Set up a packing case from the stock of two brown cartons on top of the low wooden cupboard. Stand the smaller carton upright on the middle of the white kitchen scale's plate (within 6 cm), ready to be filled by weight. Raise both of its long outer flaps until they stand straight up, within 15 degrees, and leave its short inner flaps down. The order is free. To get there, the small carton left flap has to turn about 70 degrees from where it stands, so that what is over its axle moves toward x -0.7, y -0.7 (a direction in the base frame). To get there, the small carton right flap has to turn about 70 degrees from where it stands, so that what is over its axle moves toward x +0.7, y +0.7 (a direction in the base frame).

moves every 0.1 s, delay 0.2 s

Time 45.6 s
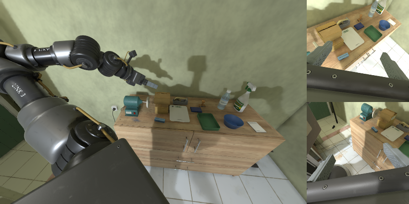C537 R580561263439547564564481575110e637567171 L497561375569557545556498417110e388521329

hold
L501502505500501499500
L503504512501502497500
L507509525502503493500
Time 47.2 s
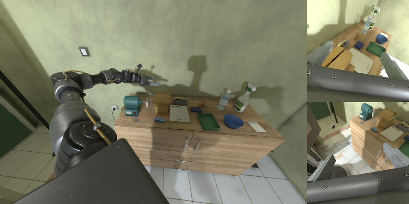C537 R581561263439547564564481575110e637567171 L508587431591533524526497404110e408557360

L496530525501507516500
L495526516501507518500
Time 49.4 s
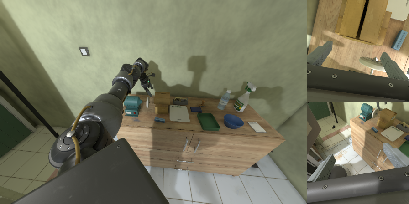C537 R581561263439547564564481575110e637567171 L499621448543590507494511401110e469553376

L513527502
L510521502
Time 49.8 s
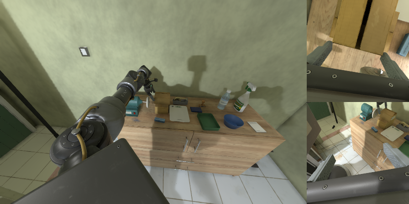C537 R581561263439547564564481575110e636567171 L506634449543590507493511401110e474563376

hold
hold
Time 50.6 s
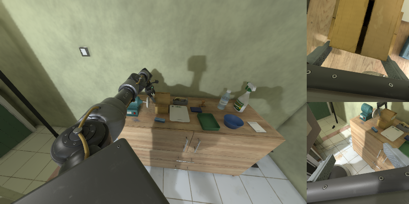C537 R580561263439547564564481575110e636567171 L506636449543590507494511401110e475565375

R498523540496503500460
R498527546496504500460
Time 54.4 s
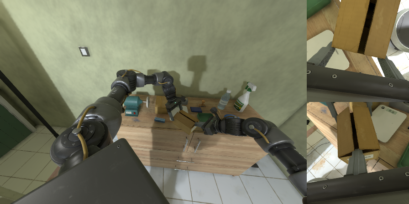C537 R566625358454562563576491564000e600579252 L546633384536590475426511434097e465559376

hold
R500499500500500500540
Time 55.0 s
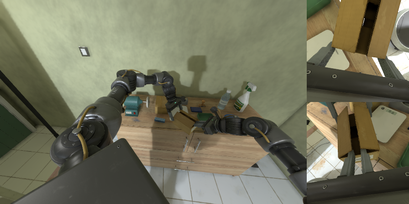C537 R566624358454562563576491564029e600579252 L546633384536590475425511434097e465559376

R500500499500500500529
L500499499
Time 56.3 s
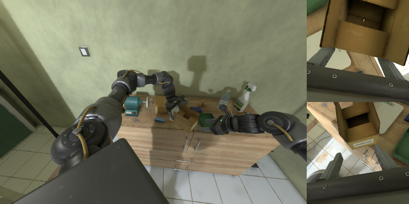C537 R575615347458572554576496565072e607568248 L546634390537590477432509427097e467560377

R506490491493500498500 L499506535499483502500
R503496496 L499506535499483502500
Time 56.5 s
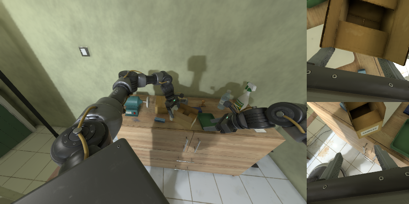C537 R578612344460576550577498564072e608565248 L546635395538590479439508421097e468560376

R501499499 L500506535499483501500
L500506535498483501500
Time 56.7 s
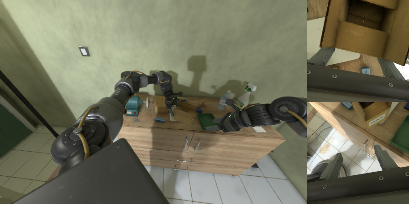C537 R579610343460579547576500564072e607561249 L545637403539590483449506414097e470561376

L499508535498483501500
L499512533499484502500
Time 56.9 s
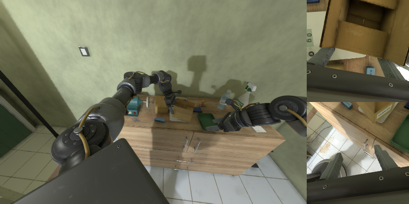C537 R579610343460579547576500565072e607560249 L545638410541590486460504408097e474561376

L499519526500487502500
L500526513500493501500
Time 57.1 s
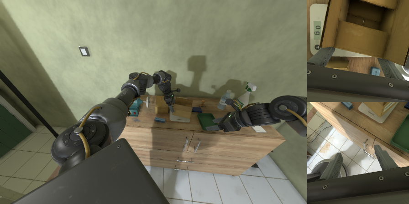C537 R579610343460579547576500565072e607560249 L545640418541590490472502404097e480562375

L500527505
L500519501
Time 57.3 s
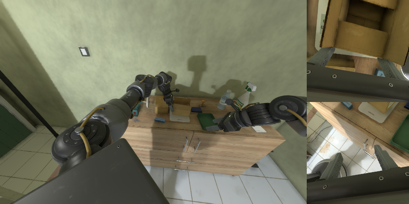C537 R579610343460579547576500565072e607560249 L545644422541591493480501402097e487565373

L500510500
hold
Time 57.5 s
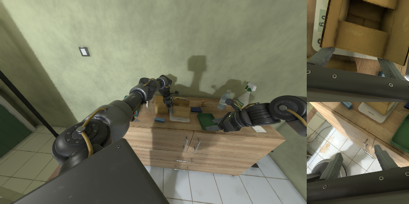C537 R579610343460579547576500565072e607560249 L545651423541591493480501402097e492570371

hold
hold
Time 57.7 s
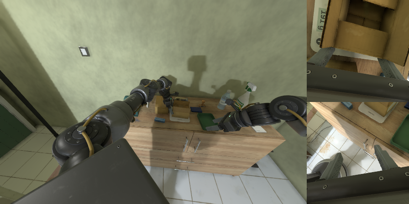C537 R579610343460579547576500565072e607560250 L545651423541591493481502402097e492571371

L500502499500500500513
hold
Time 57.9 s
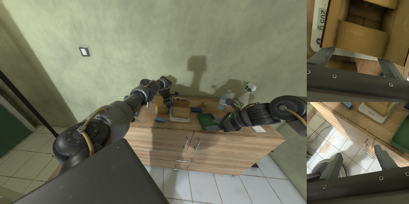C537 R579610343460579547576500565072e607560250 L545651423541591493481502402097e492571371

hold
hold
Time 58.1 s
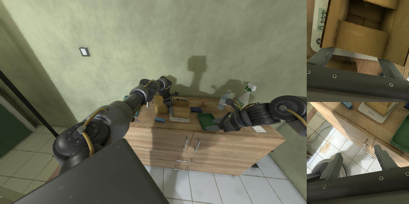C537 R579610343460579547576500565072e607560250 L545651423541591494481502402097e491571371

L500499500
hold
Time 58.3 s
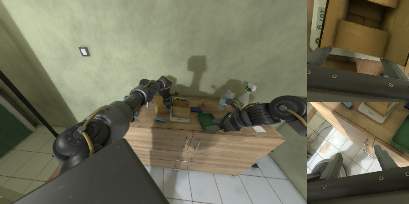C537 R579610343460579547576500565072e607560249 L545652423541591493481502402110e491571371

L499498500
L497493500
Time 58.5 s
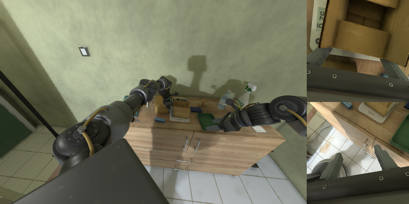C537 R579610343460579547576500565072e607560249 L545652423541591493481502402110e491571371

L494486501
L488476502
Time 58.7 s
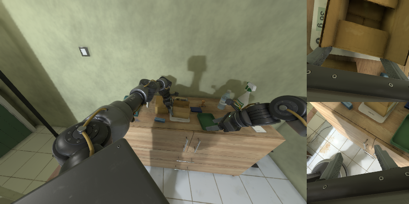C537 R579610343460579547576500565072e607560250 L545651423541591493481502402110e491571371

L483467502
L480461502
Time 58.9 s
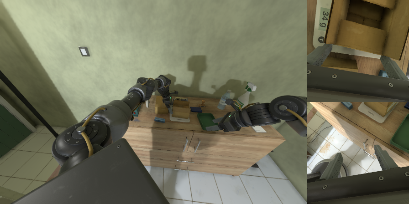C537 R579610343460579547576500565072e607560249 L543648423541591494481502402110e488569372

L481461502
L485471501
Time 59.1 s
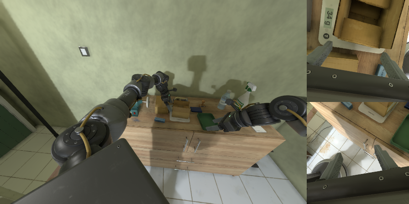C537 R579610343460579547576500565072e607560249 L539640424541591494481502402110e483564374

L490481500
L495491500
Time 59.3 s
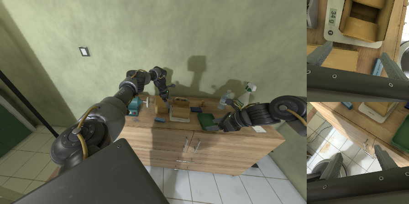C537 R579610343460579547576500565072e607560250 L536633425541591494481502402110e477559375

hold
hold
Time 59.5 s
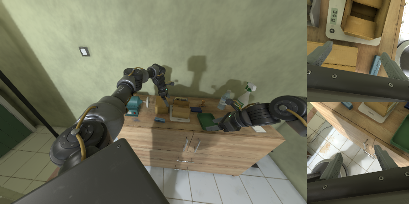C537 R579610343460579547576500565072e607560250 L534629425541591494481502402110e474557376

hold
hold
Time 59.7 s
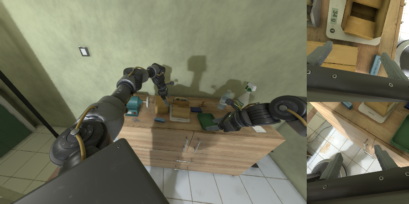C537 R579610343460579547576500565072e607560249 L534629425541591493481502402110e474556376

hold
hold
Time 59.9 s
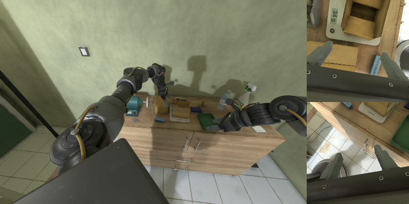C537 R579610343460579547576500565072e607560249 L534629425541591493481502402110e474556376

hold
hold
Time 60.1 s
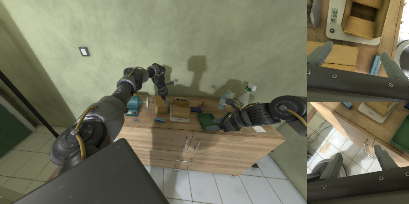C537 R579610343460579547576500565072e607560249 L534629425541591493481502402110e474556376

hold
hold
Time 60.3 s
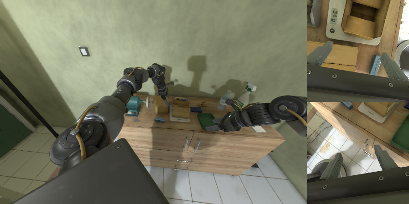C537 R579610343460579547576500565072e607560249 L534629425541591493481502402110e474556376

hold
hold
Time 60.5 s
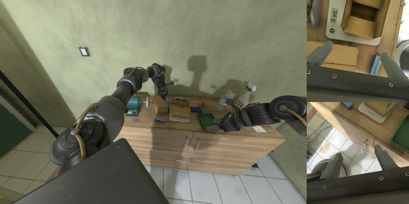C537 R579610343460579547576500565072e607560249 L534629425541591493481502402110e474556376

done
